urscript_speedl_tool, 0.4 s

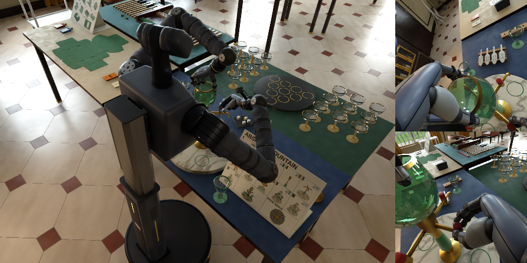R 136 916 1102, -71 70 1, 2 0 100, 11, tips 15 32 124, 24 59 125, 6 58 125, -10 42 56, -22 42 51. L 47 786 1106, 1 100 1, 88 0 -47, 83, tips 20 2 125, 24 -96 127, 5 -96 125, -10 -43 56, -22 -42 51. Base. Camera 1193, 1 70 72, 100 -2 0

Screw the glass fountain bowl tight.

speedl(in_tool([0.000, 0.000, 0.000, 0.00, 0.00, 0.00]), a=5) # right
rq_move(255) # right
set_thumb([0.000, 0.000, 0.000]) # right
set_index([0.000, 0.000, 0.000]) # right
set_middle([0.000, 0.000, 0.000]) # right
set_ring([0.000, 0.000, 0.000]) # right
set_little([0.000, 0.000, 0.000]) # right
speedl(in_tool([0.002, 0.000, -0.003, 0.00, 0.00, 0.00]), a=5) # left
rq_move(72) # left
set_thumb([0.016, 0.030, -0.002]) # left
set_index([0.000, -0.014, -0.003]) # left
set_middle([-0.001, -0.014, 0.000]) # left
set_ring([0.000, 0.000, 0.000]) # left
set_little([0.000, 0.000, 0.000]) # left
set_base([0.000, 0.000, 0.000])
